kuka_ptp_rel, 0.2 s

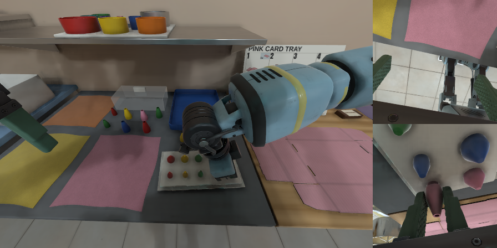R joints 144 14 -111 116 -74 97 4, 388 -123 43, 1 -50 -87, 100 1 0, 22. L joints 16 121 51 127 -47 95 -123, 327 283 237, 0 0 -100, 0 -100 0, 110. Torso joints 347. Base. Head 2 44. Camera 216 2 392, 72 2 -70, 3 -100 0

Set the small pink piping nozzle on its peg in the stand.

R: PTP_REL {A1 -0.22, A2 -0.06, A3 -0.18, A4 0.14, A5 -0.24, A6 -0.19, A7 0.23}
R: GRIP(17.2)
L: PTP_REL {A1 0.02, A2 -0.05, A3 -0.01, A4 0.01, A5 -0.01, A6 0.03, A7 -0.01}
